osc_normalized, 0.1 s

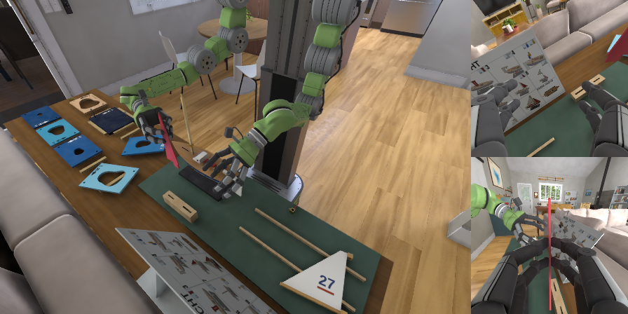R 592 -62 1024, 23 97 -10, 97 -23 6, 0, tips 18 -5 146, 18 7 146, -18 6 145, -18 -6 146. L 596 149 965, 80 -27 -54, -48 -83 -30, 102, tips 19 59 147, 18 -59 147, -18 -58 147, -18 59 147. Base. Camera 878 447 1452, -56 -45 -70, -62 79 -1

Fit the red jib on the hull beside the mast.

[-0.101, -0.094, -0.040, -0.094, 0.029, 0.043, 0.99, 0.000, 0.000, 0.000, 0.000, 0.000, 0.000, 0.000, 0.000, 0.000, 0.000, 0.000, 0.000, -0.042, 0.119, -0.035, 0.085, 0.050, -0.046, -0.61, 0.000, 0.000, 0.000, 0.000, 0.000, 0.000, 0.000, 0.000, 0.000, 0.000, 0.000, 0.000, 0.000, 0.000, 0.000]
